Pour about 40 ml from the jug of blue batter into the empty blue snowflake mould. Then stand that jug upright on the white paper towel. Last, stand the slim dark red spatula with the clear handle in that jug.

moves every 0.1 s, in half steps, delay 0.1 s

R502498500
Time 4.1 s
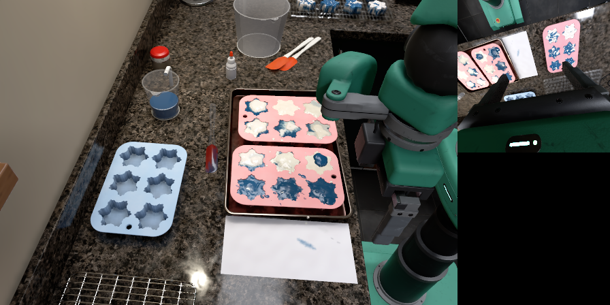C549 R549606321500600501491501400110e599532355

R496500506
R489504517500500504500
R479512538500502506500
R468520558503502510500
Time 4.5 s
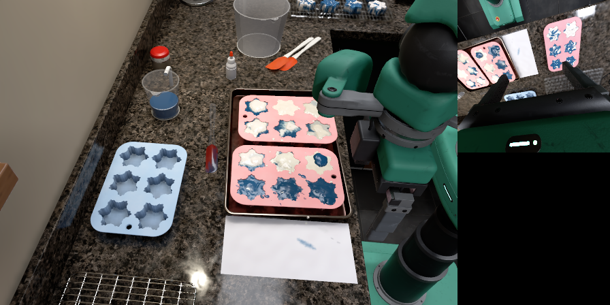C549 R546608324498600501490501400110e598532357

R457526577503504512500
R450526588503504516500
R449528596503504516500
R445530596503504518500
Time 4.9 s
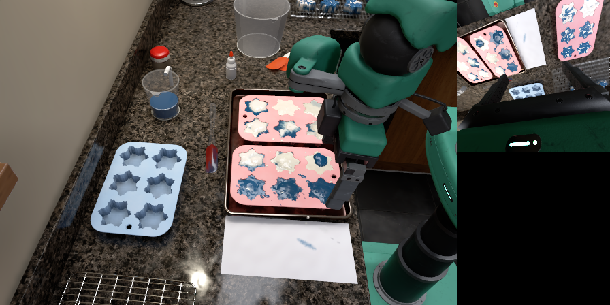C549 R536614342489599503488502401110e596533368

R445530596503504518500
R447532596505504518500
R443530596505504518500
R445530596503504518500
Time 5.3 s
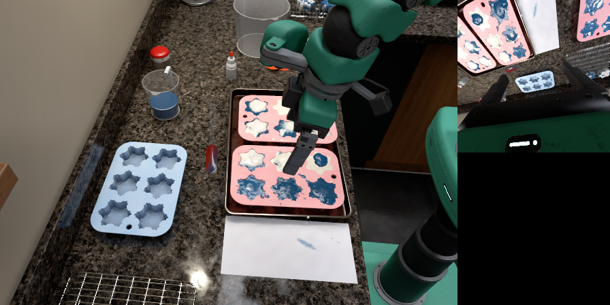C549 R524621363477597506485502401110e593536378

R447532596503504518500
R445530598503506518500
R443530598505506518500
R445532600505504518500
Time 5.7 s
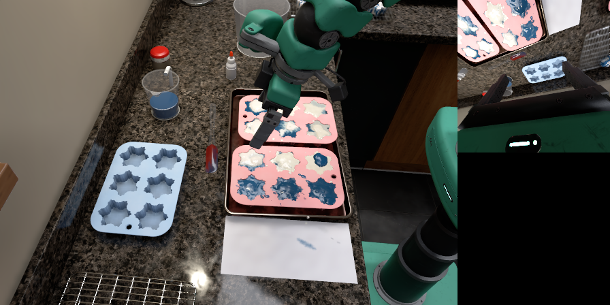C549 R512628383466594509481502402110e589540389

R445530594503504518500e474530556
R445528596503504518500
R445528596505504518500
R445528596505504518500
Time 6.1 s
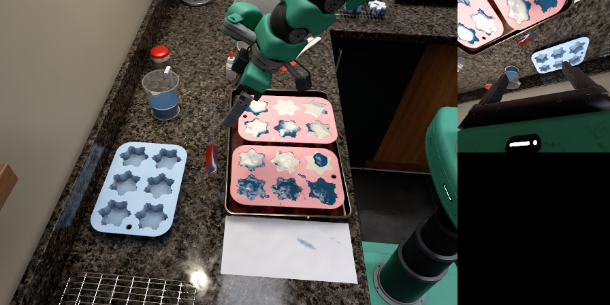C549 R500635404456589512478502402110e583547401

R445530598503506518500
R445528596503506518500
R445528596505504518500
R443528598505504520500
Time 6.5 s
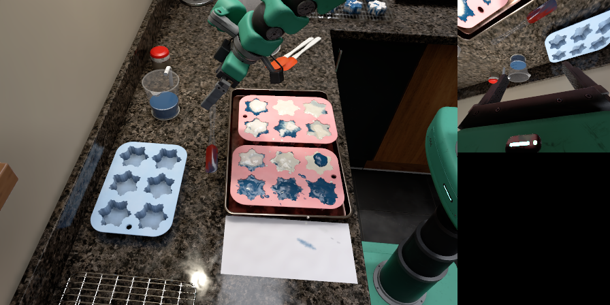C549 R488642424446583515475502403110e575555412

R445534592503504520500
R444534584504506522500
R445538570506506522500
R448540552506506522500
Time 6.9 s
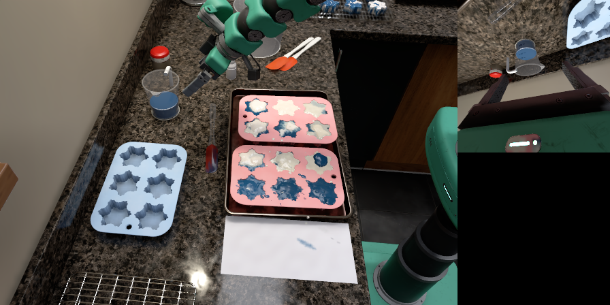C549 R476651442437575519471501404110e568566421

R458532533505506520500
R471526518505504516500
R484514507503502510500
hold
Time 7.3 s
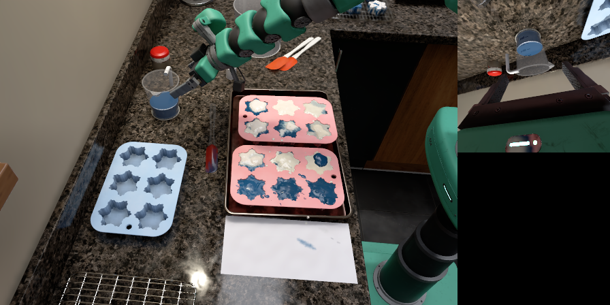C549 R470657446430568523469500405110e561573418

hold
hold
hold
hold
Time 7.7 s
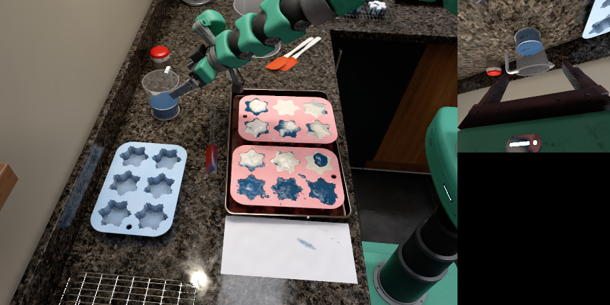C549 R469657446430567523469500405110e561573418

R502494498
hold
hold
hold
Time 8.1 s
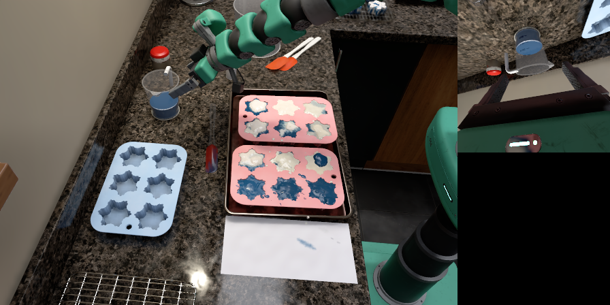C549 R470657446430567523469500405110e561573418

R494504504
R485514509
R471530516
R461540521
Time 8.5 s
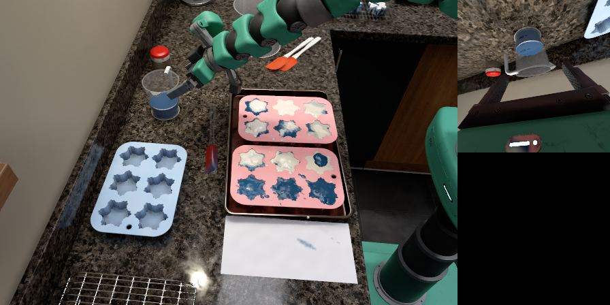C549 R466660448430567523469500405110e558577420

R455546521
R453542515500500502500
R457536513
R465530513
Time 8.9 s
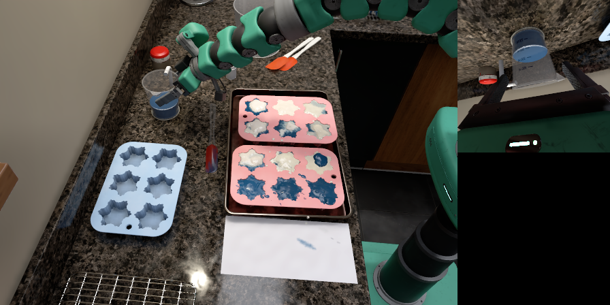C549 R457671452430568523469500405110e551589424

R471520512
R477518510
R484506507
R492504503
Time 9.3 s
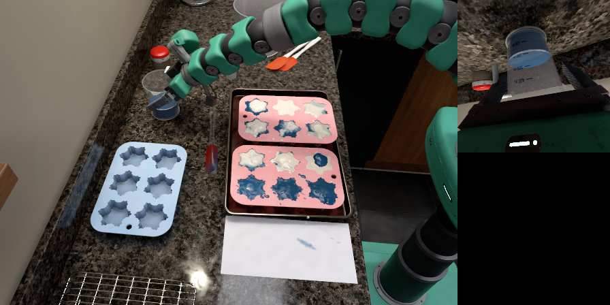C549 R452675454429567523469500405110e547595425

hold
R500500500
hold
R502498500500500500460
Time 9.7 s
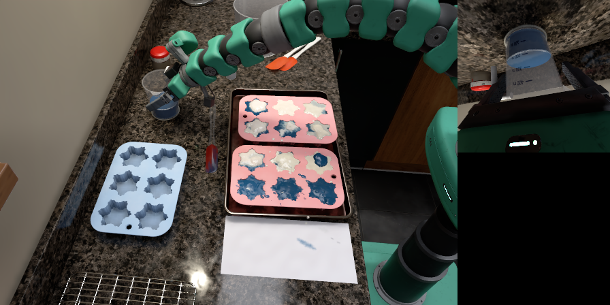C549 R451675454429567523469500405110e547596425

R502498500500500500460
R502498500500500500460
R502498500500500500460
R502498500500500500490
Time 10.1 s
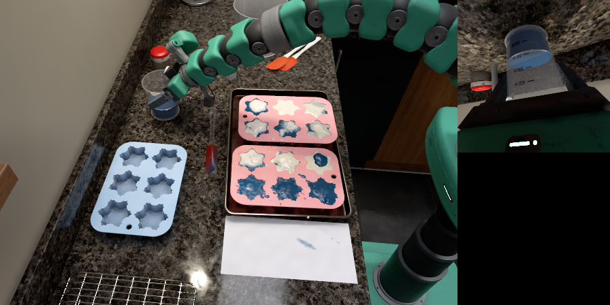C549 R452675454429567523469500405092e547596425

R500498500500500500490
R500496500500500500490
R500490500
R502482498
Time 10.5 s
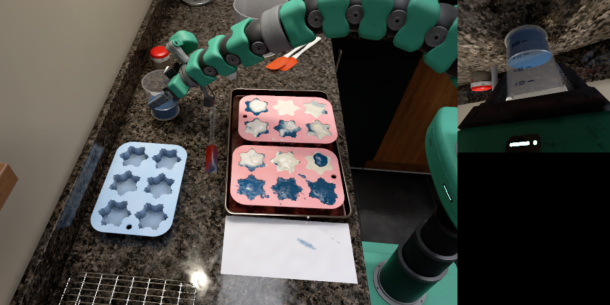C549 R451675454429567523469500405092e547596425

R504466494
R503456486502498500500
R506448468506496500500
R506448451508494499500
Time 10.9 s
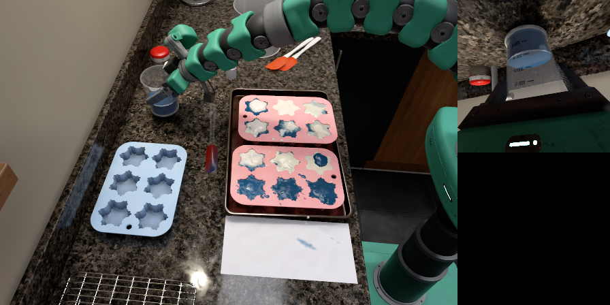C549 R452668450429567523470502405092e548590422

R509454437512492499500
R511466431516492499500
R511476429518492497500
R509478433522492498500
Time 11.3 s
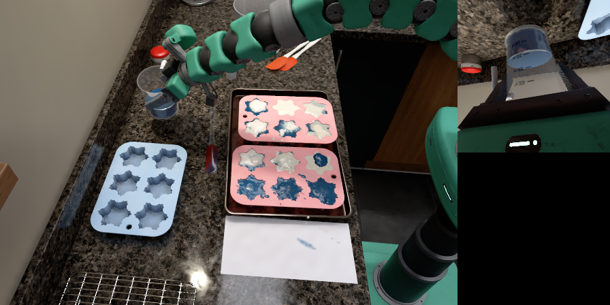C549 R453661436429565527475512404092e550583408

R509480433526492498500
R511488431530492498500
R509492429532492500500
R509494431534492500500
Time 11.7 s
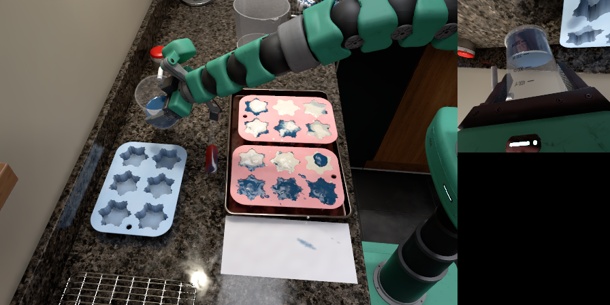C549 R455658421427559535481532407092e554586389

R509496435534492500500e510518421
R507498437534492502500e497512426
R506504441536494501500
R506506443536494501500
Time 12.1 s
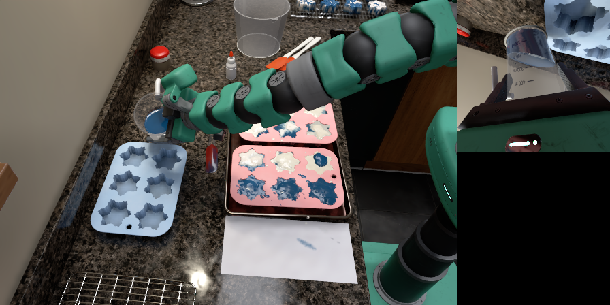C549 R456659407425548545486555418092e556591373

R506510447532494500500
R505508454528496500500
R504504466524496502500
R502502476516496503500
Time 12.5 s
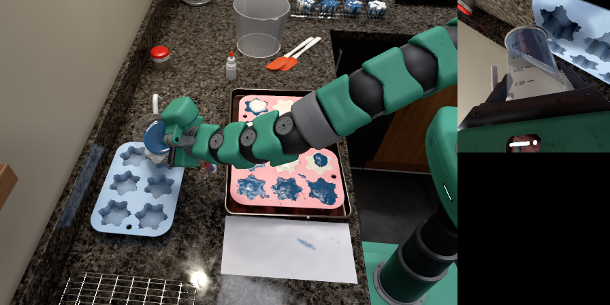C549 R457661397423537551488571431092e557599364

R503498488508498501500
hold
R502496498502500500500
hold
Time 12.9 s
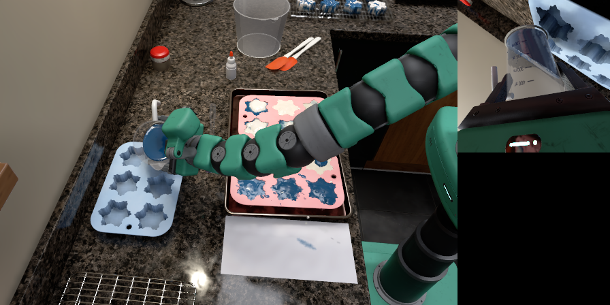C549 R457661396422535552488574433092e558601363

R502498500
hold
hold
R504496502
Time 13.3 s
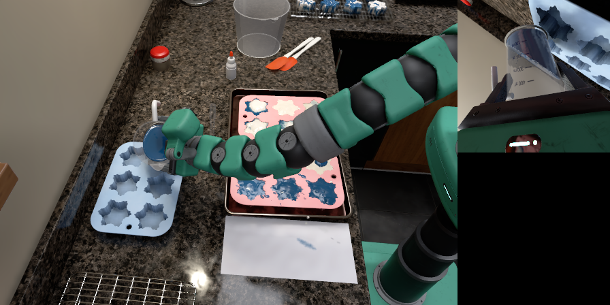C549 R457662396422535552488574433092e558601363

hold
R502496502
hold
hold
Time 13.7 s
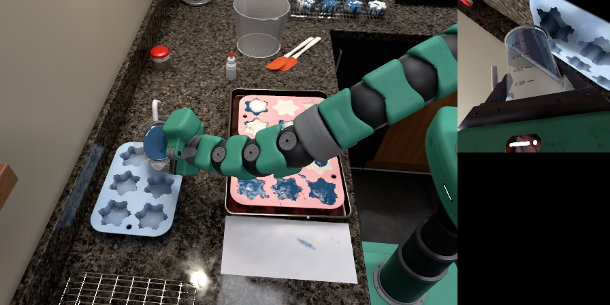C549 R458662396422535552488574433092e558601363

hold
hold
hold
hold
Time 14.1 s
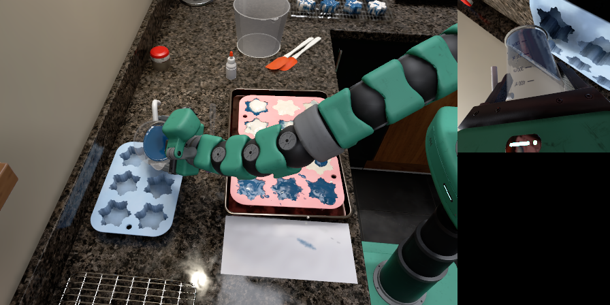C549 R458662396422535552488574433092e558601363

hold
hold
hold
R502496498504500500500
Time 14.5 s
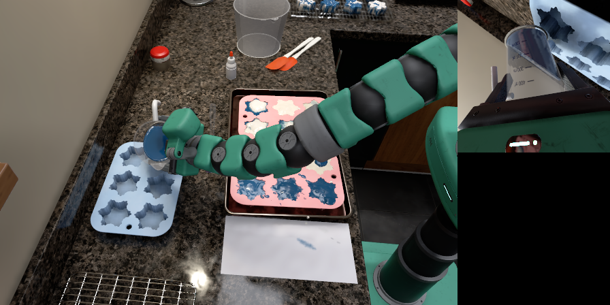C549 R458662396422535552488574433092e558601363

R500498496508500501500
R497500492516502503500
R497502492520502503500
R495502490522500502500
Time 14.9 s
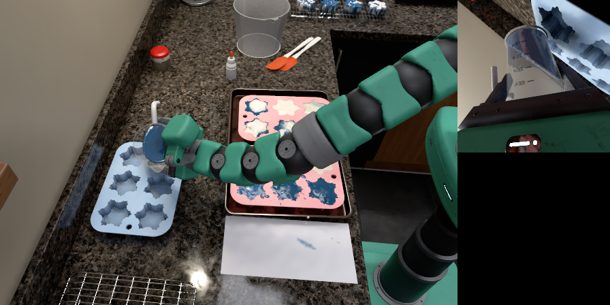C549 R457663395422529556487580441092e557606362

R495496492524500502500
R497492492522500502500
R502490494522500502500
R502488496520500503500e493518488
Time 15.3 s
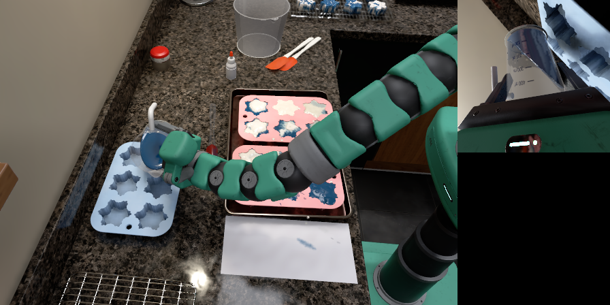C549 R456662393422518560486588455092e556612361

R502488494518500503500e495510482
R504488496512502501500
R502488498508502501500
hold
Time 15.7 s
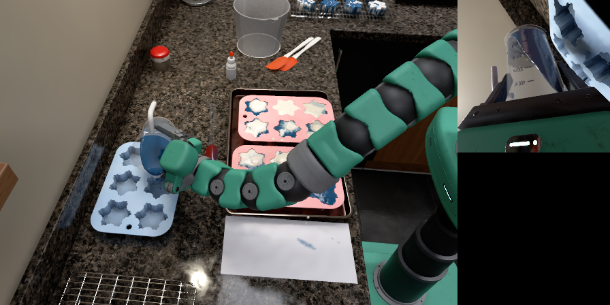C549 R456660393422511562485592464092e555614358

hold
hold
hold
hold
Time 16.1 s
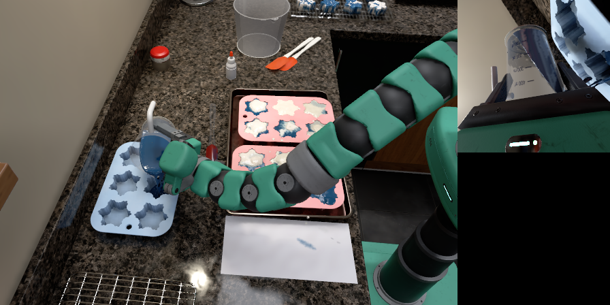C549 R456660393422511562484592464092e554614358

hold
hold
hold
hold
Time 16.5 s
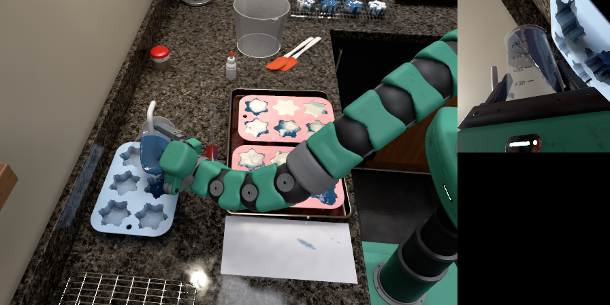C549 R456660393422511562484592464092e554614358

hold
hold
hold
hold
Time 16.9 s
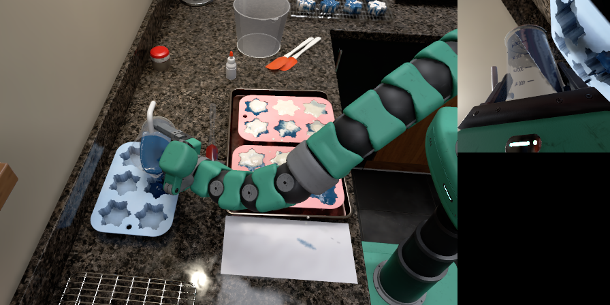C549 R456660393422511562484592464092e554614358

hold
hold
hold
hold
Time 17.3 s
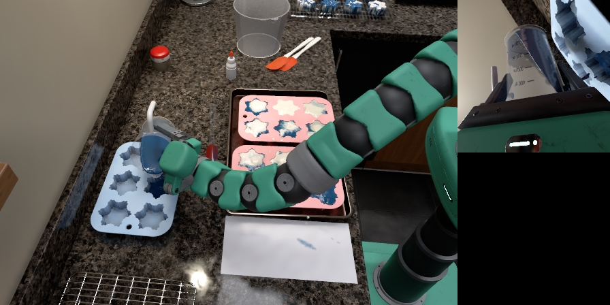C549 R456660393422511562484592464092e554614358

hold
hold
hold
hold
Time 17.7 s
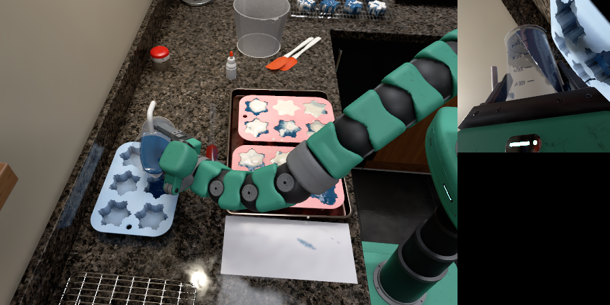C549 R456660393422511562484592464092e554614358

hold
hold
R504496502496502498500
R504496504488504497500
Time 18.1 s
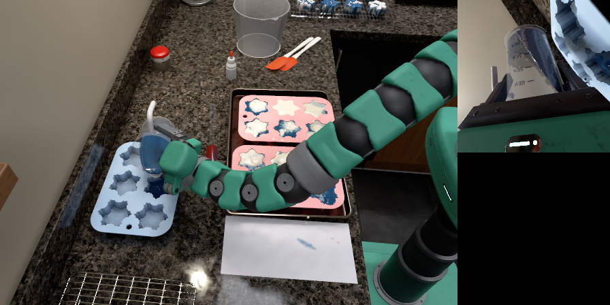C549 R457661393423512562485592463092e555613358

R504500506478502498500
R502504506470502498500
R503504508466500496500
R502504502464500497500
